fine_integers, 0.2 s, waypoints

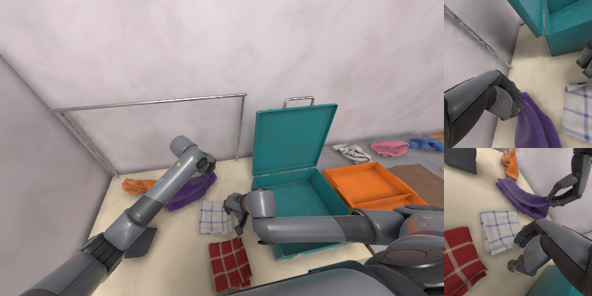R 345 -104 73, -15 -9 -99, 85 50 -17, 40, tips 17 18 124, 26 75 125, 6 75 125, -15 75 121. L 536 -14 116, -9 13 -99, -59 79 16, 0, tips 17 -42 122, 24 -56 124, 6 -57 124, -13 -53 121. Base. Head -10 45. Camera 130 -14 682, 70 -12 -71, -17 -98 0
34452,-10413,7316,-15103,-26486,2316,4038,1683,1837,12385,2610,7515,12489,560,7535,12481,-1508,7492,12130,53569,-1417,11612,9724,-29279,-2322,0,1707,-4151,12151,2433,-5614,12399,560,-5710,12368,-1306,-5266,12136,0,0,0,-1736,7864

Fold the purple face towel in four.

34448,-10415,7312,-15099,-26481,2311,4057,1691,1814,12386,2606,7520,12486,560,7541,12477,-1536,7495,12127,54040,-3287,9605,9160,-29326,-2868,0,1881,-5268,11712,2342,-4859,12089,560,-5403,12212,-1332,-5348,12137,-10,0,2,-1733,7864
